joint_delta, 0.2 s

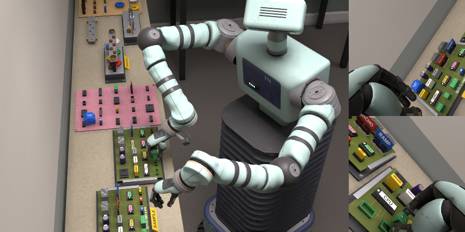R joints 110 41 -108 111 -149 97 -78, 512 -95 861, 3 -2 -100, 87 -50 4, 4, tips 14 28 104, 13 50 104, 5 38 53. L joints 81 41 -23 60 101 -102 11, 681 202 1024, 0 0 -100, -71 70 0, 10, tips 13 -28 105, 18 -51 105, 4 -51 106. Torso joints 194. Base. Camera 1195 931 2160, -44 -59 -67, -80 60 0

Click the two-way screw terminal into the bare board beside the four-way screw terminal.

R491488498494492498511496t502512496i502489496m500500500 L500500500501500500500499i500500501m500500500 B500500500
